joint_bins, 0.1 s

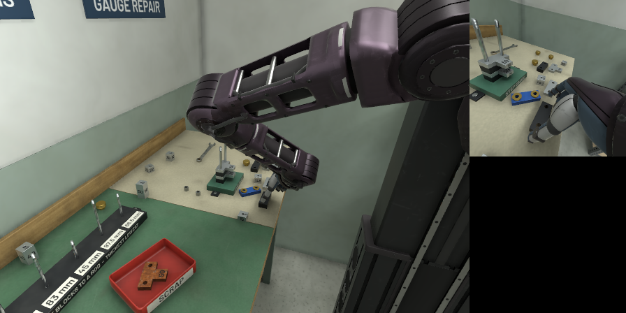R joints 152 112 81 111 6 -65 -74, -229 -381 888, 0 -47 -88, -100 -1 0, 52, tips 13 -5 104, 13 83 105, 5 36 62, -8 34 55, -18 32 50. Torso joints 817. Base. Camera 413 -270 1344, -84 -28 -47, -32 95 2

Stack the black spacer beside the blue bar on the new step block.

128 128 128 128 128 128 128 165 128 128 128 128 128 128 128 128 128 128 128 128 128 128 128 128 128 128 128
